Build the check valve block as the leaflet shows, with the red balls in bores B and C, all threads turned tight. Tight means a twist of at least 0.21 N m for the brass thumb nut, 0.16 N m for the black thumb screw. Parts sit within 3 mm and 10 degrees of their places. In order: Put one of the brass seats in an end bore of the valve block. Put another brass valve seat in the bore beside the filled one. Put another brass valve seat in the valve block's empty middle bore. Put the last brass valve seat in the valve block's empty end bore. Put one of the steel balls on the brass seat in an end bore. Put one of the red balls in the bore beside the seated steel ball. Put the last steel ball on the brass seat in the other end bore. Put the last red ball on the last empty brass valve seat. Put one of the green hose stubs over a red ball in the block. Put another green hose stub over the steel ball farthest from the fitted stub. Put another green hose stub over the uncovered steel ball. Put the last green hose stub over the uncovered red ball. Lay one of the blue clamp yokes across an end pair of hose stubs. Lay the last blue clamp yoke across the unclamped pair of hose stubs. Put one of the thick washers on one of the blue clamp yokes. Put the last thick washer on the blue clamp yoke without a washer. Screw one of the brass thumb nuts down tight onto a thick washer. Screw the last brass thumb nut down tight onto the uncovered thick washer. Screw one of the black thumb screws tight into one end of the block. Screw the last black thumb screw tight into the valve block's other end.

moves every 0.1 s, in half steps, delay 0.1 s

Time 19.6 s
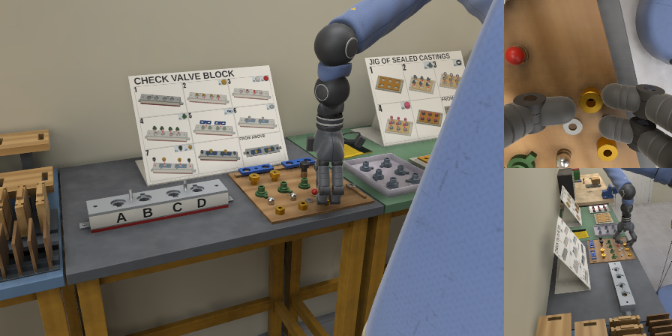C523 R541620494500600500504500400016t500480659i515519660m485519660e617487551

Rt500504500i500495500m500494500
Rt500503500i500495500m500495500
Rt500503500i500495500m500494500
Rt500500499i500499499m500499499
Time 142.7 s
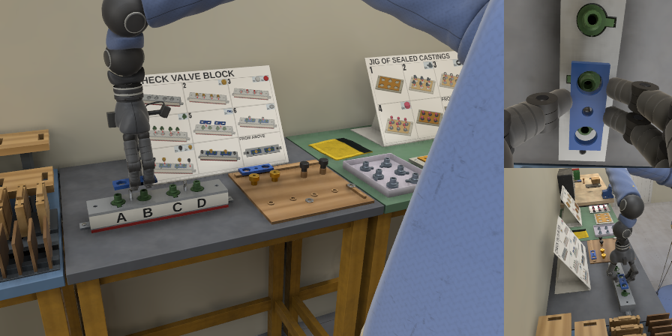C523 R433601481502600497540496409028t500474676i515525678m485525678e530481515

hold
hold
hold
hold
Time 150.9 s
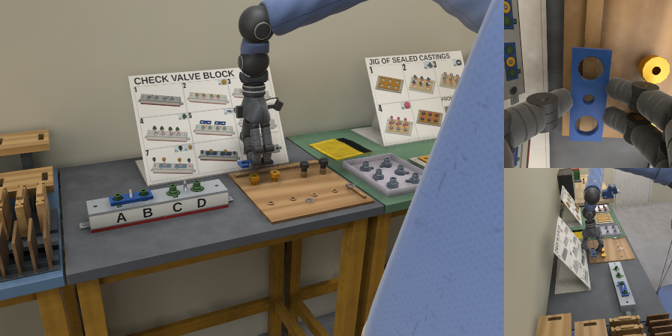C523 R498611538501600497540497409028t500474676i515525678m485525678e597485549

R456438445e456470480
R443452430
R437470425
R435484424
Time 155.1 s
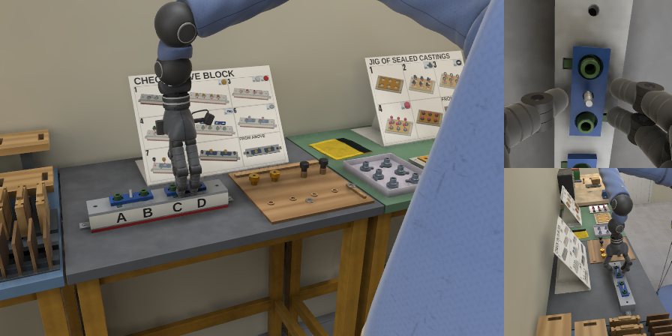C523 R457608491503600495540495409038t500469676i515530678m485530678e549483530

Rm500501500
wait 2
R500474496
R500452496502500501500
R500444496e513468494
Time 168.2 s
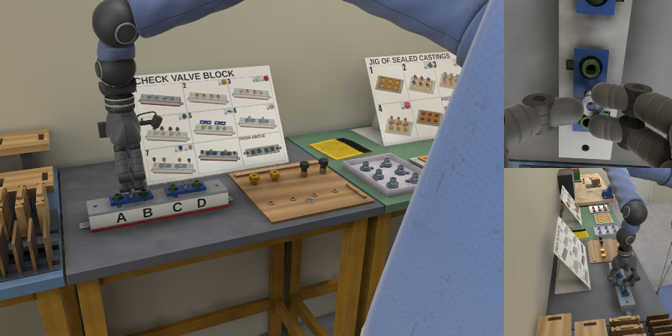C523 R428605479500600500540500408004t500485659i515512661m485512661e526484513

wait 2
R499500497
R498502499503500499500
R498502499
R499502497503500499500
R501504498
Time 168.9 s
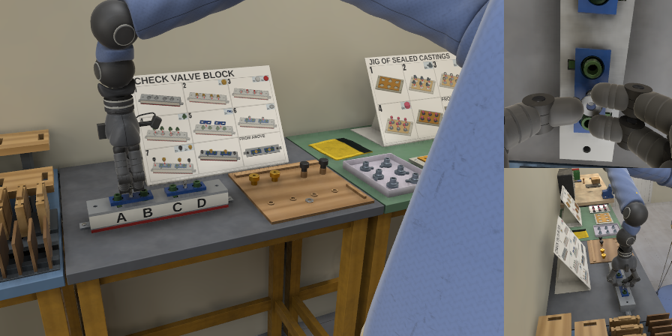C523 R428606479501600501540501408004t500485659i515512661m485512661e525484512

R501508498
R501510498
R499510497
hold
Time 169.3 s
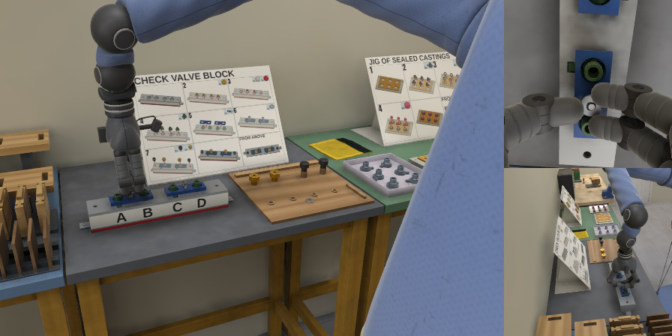C523 R428608480501600501540501408004t500485659i515512661m485512661e524485512

hold
hold
Rt500502498i500498498m500498498
Rt500500499i500501499m500502499
Rt500496500i500505500m500506500
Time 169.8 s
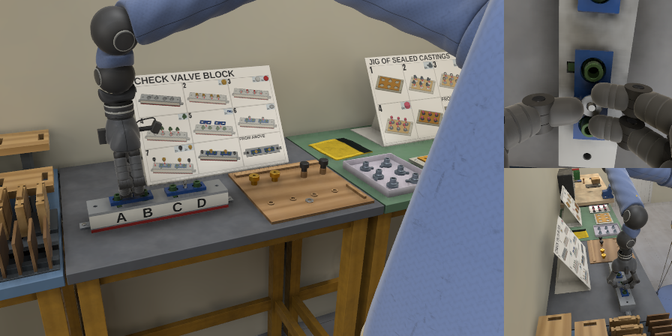C523 R428608479501600502540501408005t500485659i515512661m485512660e524485512

Rt500495501i500507500m500507500
Rt500495501i500507500m500507501
Ri500504500m500503500
Ri500501500
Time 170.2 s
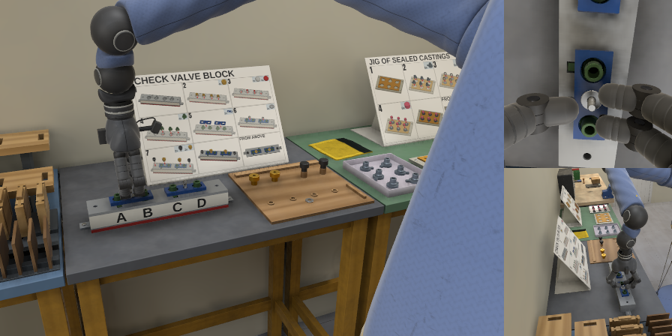C523 R428608479501600501540501408017t500479659i515519660m485519660e524485512

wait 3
R505484499
R514470499t500499500i500501500m500502500
R536468505
R562478508
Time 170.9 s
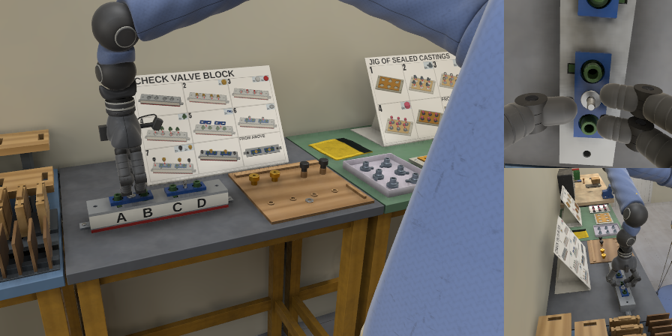C523 R429606480501600502539501408017t500479659i515519660m485519660e526484513

R584486514i500501500e564486548
R598492514498500499500e574486552
R604496516e579492555
R606498517498500499500e582496554
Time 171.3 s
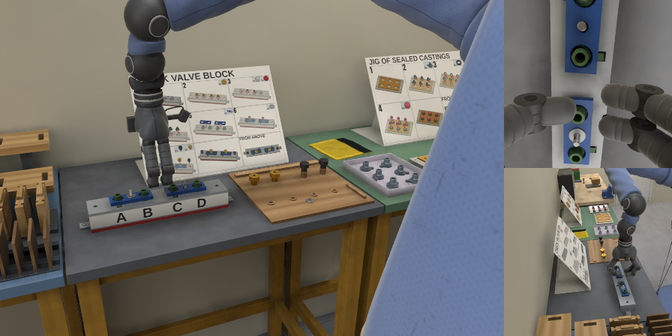C523 R446603483500600502540501408020t500478659i515520660m485521660e539480522

R603496518e584498550
R606498517e584498546
R604498516e585502544
R604498516498500499500e589502542
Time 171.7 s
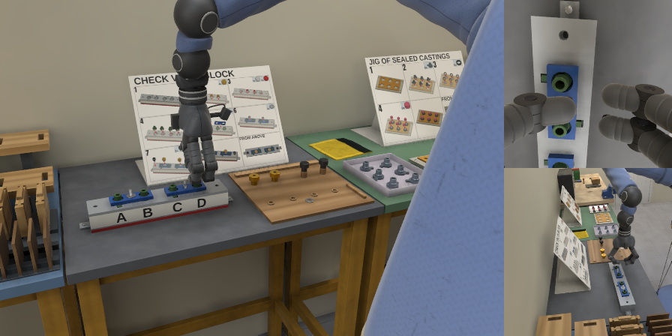C523 R471603487499600501540501408020t500478659i515520660m485521660e562478535

R604498516e591502538
R603498518e591504534
R601498517e592506532
R604498516e596508530
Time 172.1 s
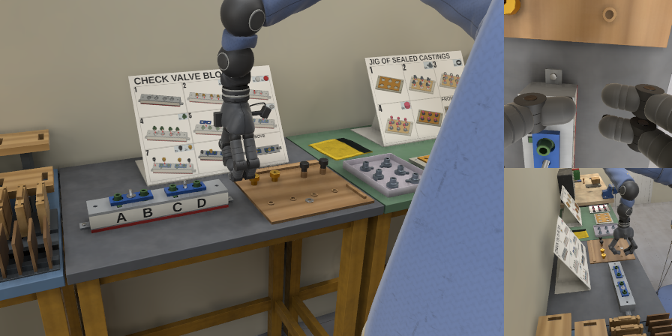C523 R490603491499600500540501408020t500478659i515520660m485521660e578478541

R604498516e598508526
R606504517e600512523
R604510516e601518521
R598518515e596526518
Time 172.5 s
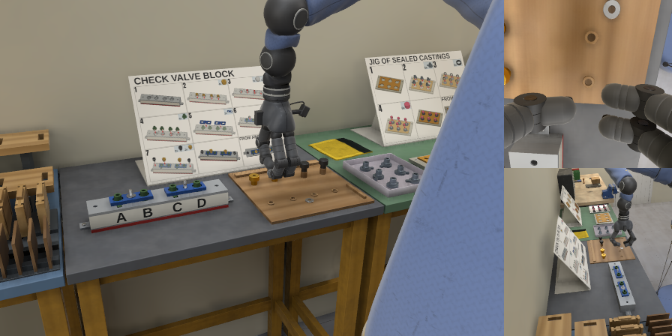C523 R515603495499600500540501408020t500478659i515520660m485521660e604480548

R580530514e576532516
R558538508
R533540503
R516534500
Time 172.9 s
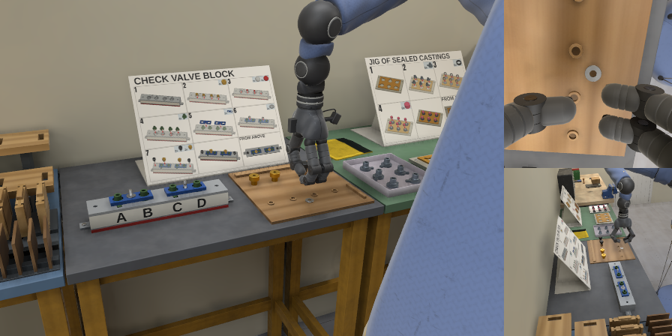C523 R531611498499600500540500408020t500478659i515520660m485521660e616486551

R505518499
hold
hold
hold
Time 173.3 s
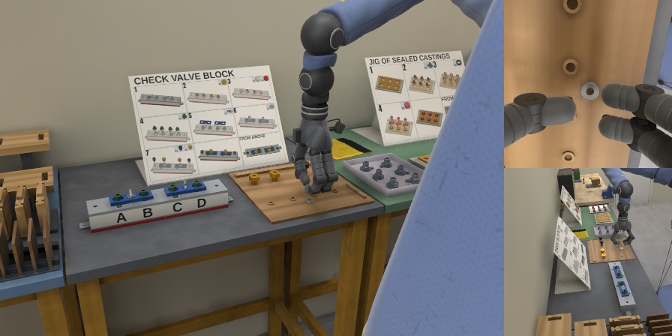C523 R532614498500600500540500408020t500478659i515520660m485521660e616488551

hold
R499520497500498500500
R499540495
R500540496501500498500
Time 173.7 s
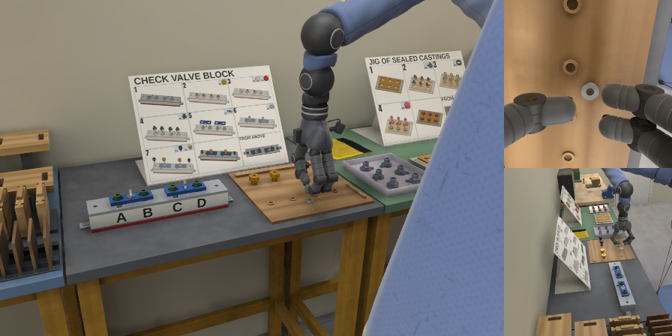C523 R532617498500600500540500409020t500478659i515520660m485521660e614491552

R500526496501500498500e491514504
R500512496
R500502496
hold
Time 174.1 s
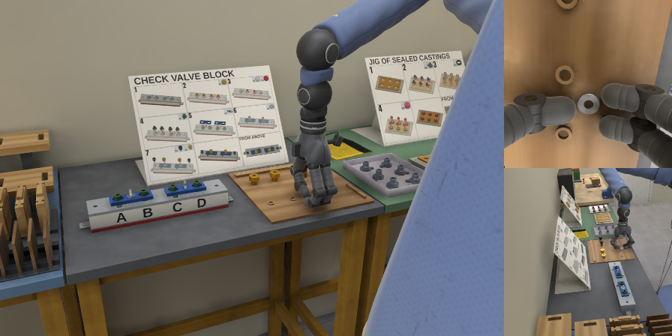C523 R532622497501600500540500409020t500478659i515520660m485521660e612492552

hold
hold
R499502497
R499506497
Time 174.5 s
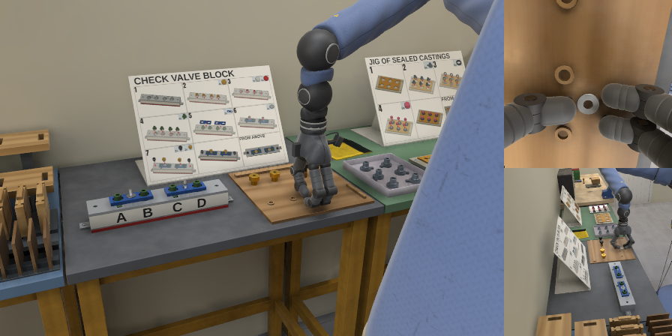C523 R532623497501600500540500409020t500478659i515520660m485521660e612493552

R501508498
R501496498
hold
R499498497
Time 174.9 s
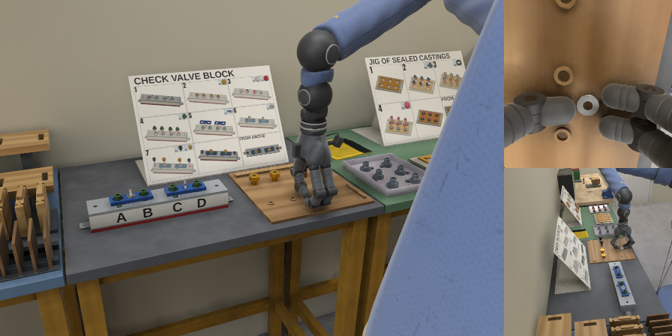C523 R532623497501600500540500409020t500478659i515521660m485521660e612493553

hold
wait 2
Rt500505500i500495500m500495500
hold
R499498497500502500500t500505500i500495500m500495500
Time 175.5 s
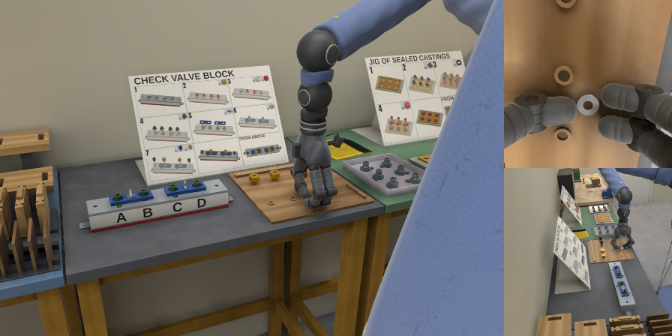C523 R532623497501600500540500409016t500480659i515519660m485519660e612493553

Rt500504500i500495500m500495500
Ri500495500m500495500
R501500498t500503500i500495500m500495500
Rt500499500i500500499m500495500
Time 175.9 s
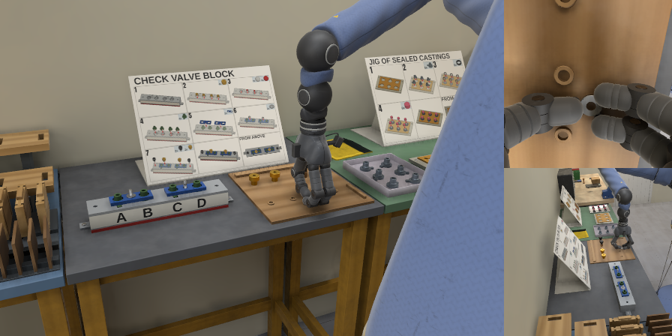C523 R532623497501600500540500408007t500484659i515514661m485513660e612493553

Ri500500499m500494499
Rt500499499m500494499
Rt500502499i500497499m500500499
Rt500504499i500496499
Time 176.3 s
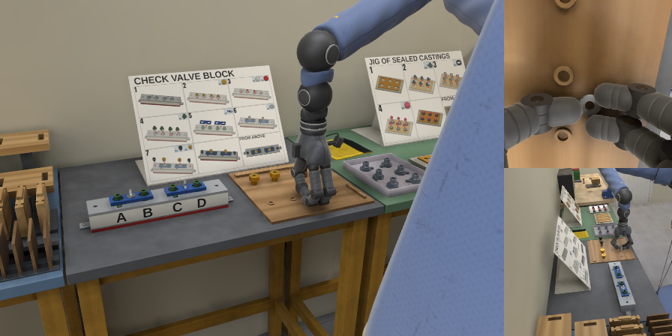C523 R532623497501600500540500408005t500483659i515514660m485508660e612493553

R499494497
R499488497
R499478497499500502500
R498460496t500502499
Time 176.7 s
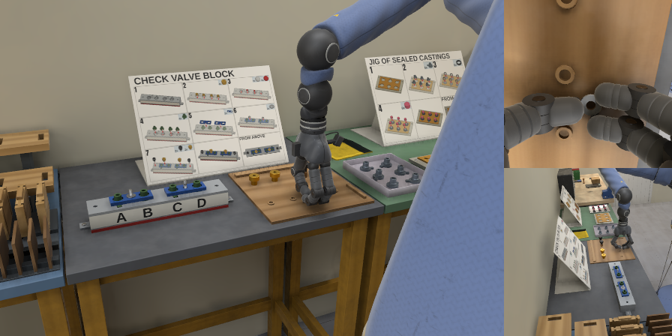C523 R532621498500600500540500408005t500485659i515515661m485511659e613492552

R489444496m500500501
R471430495e494458487
R447428492t500502498i500495497e471452483
R423438490e444458482
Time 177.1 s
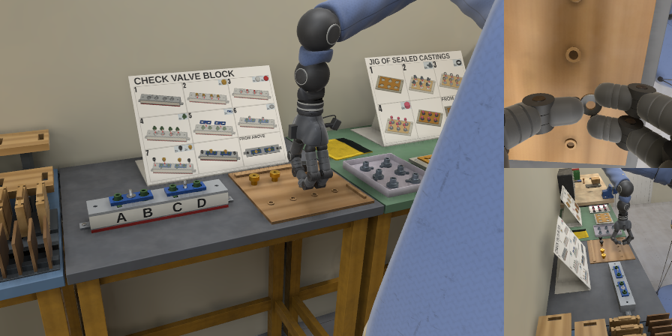C523 R528610497499600499540500408005t500485659i515515661m485510660e613487551

R405456489e425470482
R396474489502500501500t500503498e413482482
R396486489e410492483
R393492489e409500482
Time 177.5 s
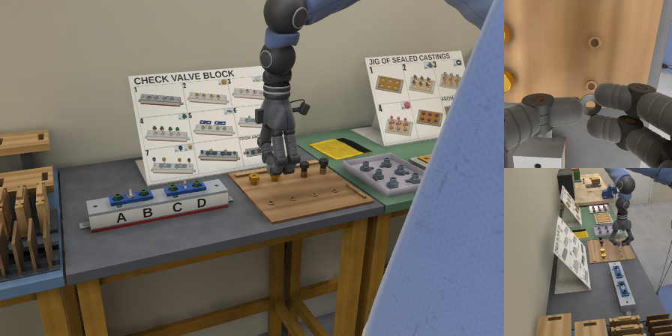C523 R508602496500600500540500408005t500484659i515514661m485510660e597479546

R391496488e409500478
R392498487
R394496488
R394498488
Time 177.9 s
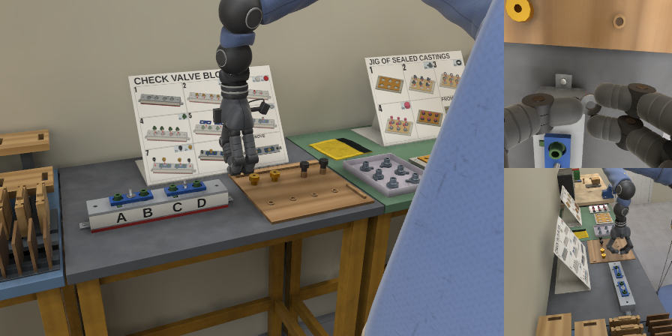C523 R484601494500600500540500408005t500484659i515514661m485510660e577478541

R398500490e418508469
R408502491e427508470
R424504491e440510475
R444508493
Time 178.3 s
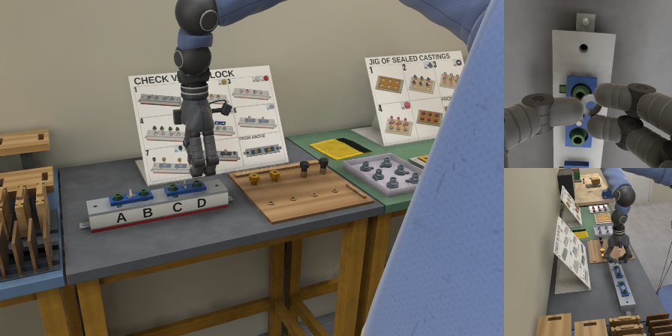C523 R462602492500600500540500408005t500484659i515514661m485510660e555479532

R464510495
R484508496
R498504496
hold
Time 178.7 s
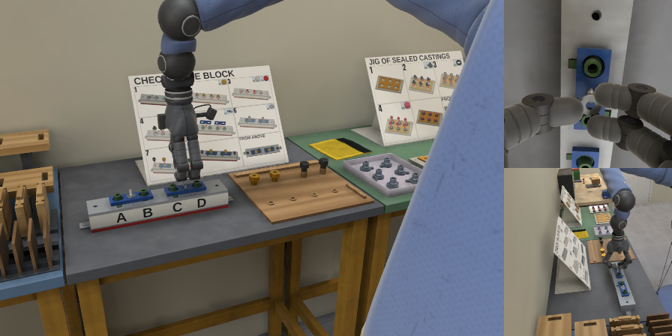C523 R457604492500600500540500408005t500484659i515514661m485510660e551481531

hold
R499498497
hold
hold
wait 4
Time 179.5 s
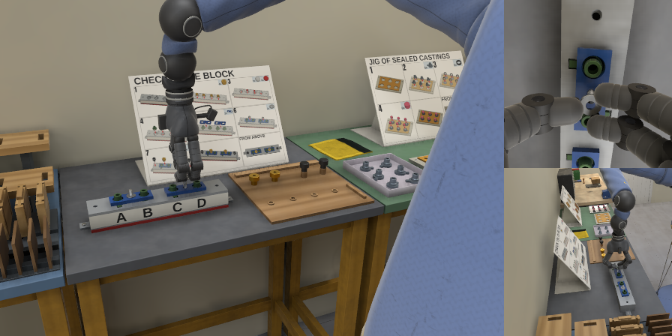C523 R457605492499600500540500408005t500484659i515514661m485510660e551481531

R500502496498500499500
R500504496
R499506497498500499500
R499506497
R500508496
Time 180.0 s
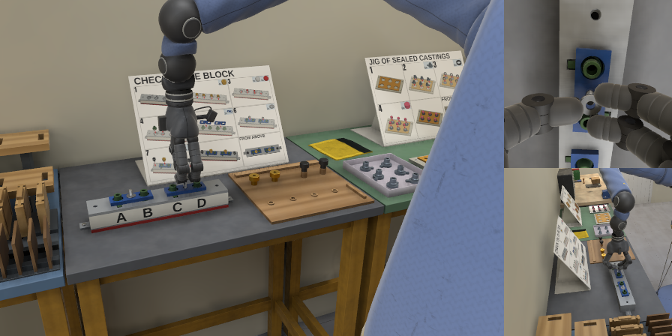C523 R457606491500600499540499408005t500484659i515514661m485510660e551482531

R500508496
R499508497
R501506498
hold
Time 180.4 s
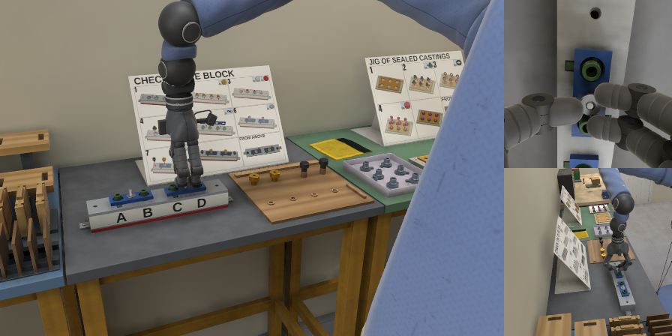C523 R457608491500600499540499408005t500484659i515514661m485510660e550484531

hold
hold
hold
Rt500502499i500495497
Rt500501499i500498498
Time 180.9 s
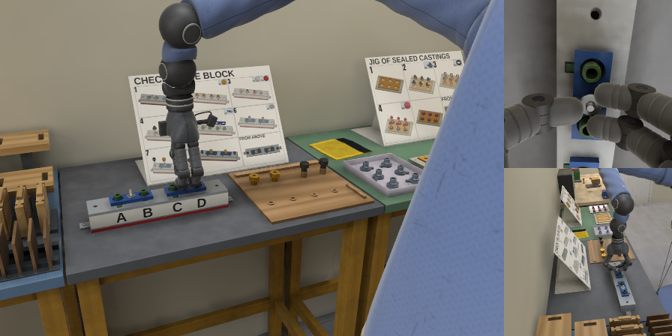C523 R457608491500600499540499408005t500484659i515514661m485510660e551484532

Rt500499500i500501500
Rt500498500i500502500m500502500
Rt500497500i500503500m500504500
Rt500495500i500505500m500508500
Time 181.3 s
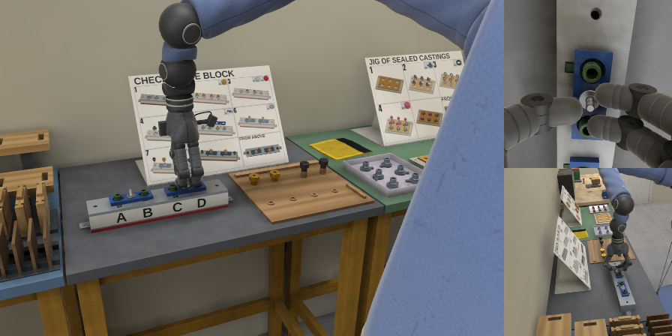C523 R457608491500600499540499408009t500483659i515516661m485512660e551484532

Rt500497500i500503500
Rm500505500
hold
hold
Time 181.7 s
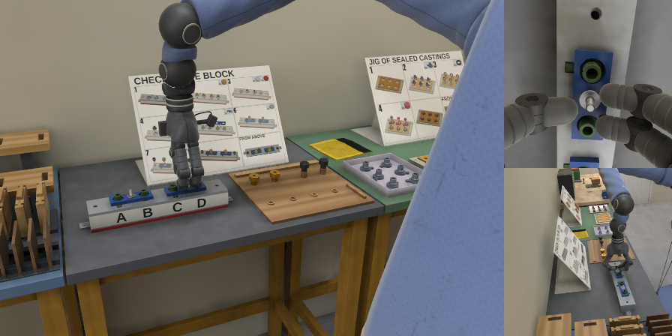C523 R457608491500600499540499408016t500480659i515519661m485518660e551484532

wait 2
R499474497
R499450497
R500442496502500501500
R502452497503500499500e504470489
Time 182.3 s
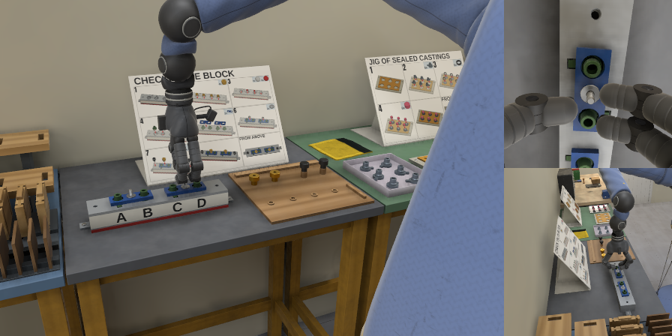C523 R457604491500600499540499408017t500480659i515519661m485519660e552481531

R499470497
hold
R499498497
hold
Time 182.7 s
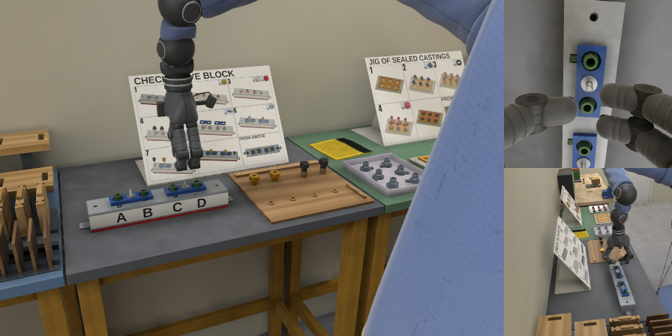C523 R457597491500600500540500408017t500480659i515519661m485519660e552477530

Rm500501500
Rt500492508i500508507m500509508
Rt500470519i500530518m500530518
Rt500447520i500549519m500549519
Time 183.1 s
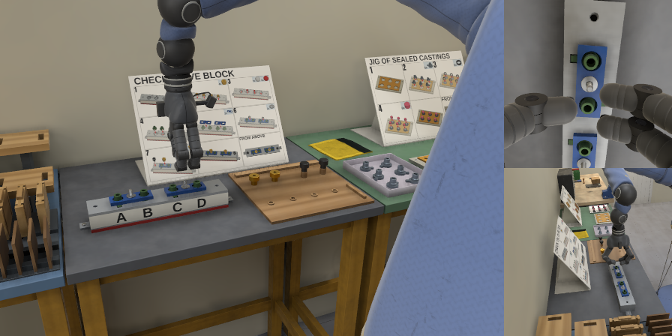C523 R457597491500600500540500408020t500478660i515520662m485520662e553477530

Rt500444511i500557511m500556511
Rt500457500m500539502
Rt500477496i500520498m500520498
Rt500490497i500511497m500512497
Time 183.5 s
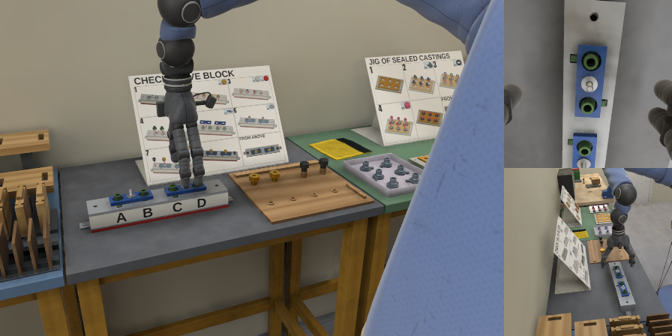C523 R457597491500600500540500408139t500418680i515579681m485579681e552477530

hold
R501494498t500503500i500499499m500498499
R504482500500494500500t500511500i500489500m500489500
R510470506500488500500t500511500i500489500m500488500
